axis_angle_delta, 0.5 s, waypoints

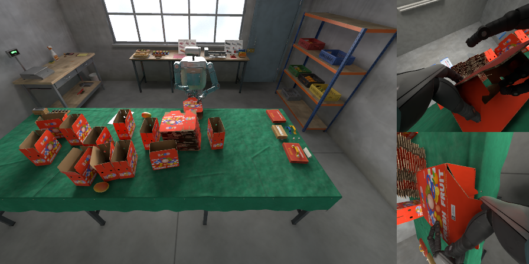R 512 15 126, 65 75 8, 38 -23 -90, 96, tips 16 -7 123, 21 106 124, 4 107 125. L 571 81 99, 62 -37 -69, -70 14 -70, 92, tips 16 3 126, 22 -102 125, 4 -106 125. Base. Camera 2489 98 1322, -74 0 -67, -2 100 1

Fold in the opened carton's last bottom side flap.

right position: -0.4 -5.5 -0.6; rotation: -0.77 -0.39 0.51 15.3; thumb: 0.0 -0.6 0.0; index: 0.0 0.0 0.0; middle: 0.0 0.0 0.0
left position: 0.1 0.1 -0.4; rotation: 0.26 0.96 0.14 0.8; gripper: 7.6; thumb: 0.0 -0.2 0.1; index: -0.1 0.4 0.1; middle: 0.0 0.2 0.1
base: 0.0 0.0 0.0
